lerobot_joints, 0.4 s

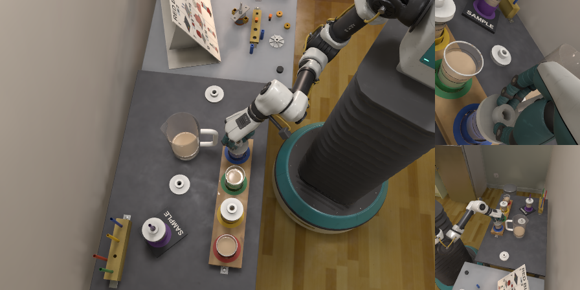R joints -8 19 119 -4 -79 39, 386 -350 128, 2 -1 -100, 86 -51 2, 22, tips 14 26 124, 24 62 125, 6 64 125, -10 43 56, -22 42 51. Torso joints 444. Base. Camera 791 -155 1275, -30 -20 -93, -56 83 0
{"j1.pos": -8.4, "j2.pos": 18.9, "j3.pos": 119.3, "j4.pos": -4.3, "j5.pos": -79.3, "j6.pos": 38.6, "grip.pos": 22, "thumb_x.pos": 13.6, "thumb_y.pos": 26.3, "thumb_z.pos": 123.5, "index_x.pos": 23.8, "index_y.pos": 61.5, "index_z.pos": 125.5, "middle_x.pos": 5.9, "middle_y.pos": 64.3, "middle_z.pos": 125.2, "ring_x.pos": -10.3, "ring_y.pos": 42.8, "ring_z.pos": 55.9, "little_x.pos": -21.8, "little_y.pos": 41.7, "little_z.pos": 50.8, "t1.pos": 444.2, "forward.pos": 0.0, "left.pos": 0.0, "turn_left.pos": 0.0}

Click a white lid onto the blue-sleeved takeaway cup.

{"j1.pos": -8.4, "j2.pos": 19.5, "j3.pos": 121.9, "j4.pos": -4.1, "j5.pos": -82.2, "j6.pos": 38.6, "grip.pos": 7, "thumb_x.pos": 15.0, "thumb_y.pos": 38.2, "thumb_z.pos": 121.3, "index_x.pos": 22.7, "index_y.pos": 55.6, "index_z.pos": 123.9, "middle_x.pos": 5.8, "middle_y.pos": 59.1, "middle_z.pos": 124.0, "ring_x.pos": -10.6, "ring_y.pos": 43.1, "ring_z.pos": 55.7, "little_x.pos": -21.2, "little_y.pos": 41.5, "little_z.pos": 50.9, "t1.pos": 444.1, "forward.pos": 0.1, "left.pos": 0.0, "turn_left.pos": 0.0}
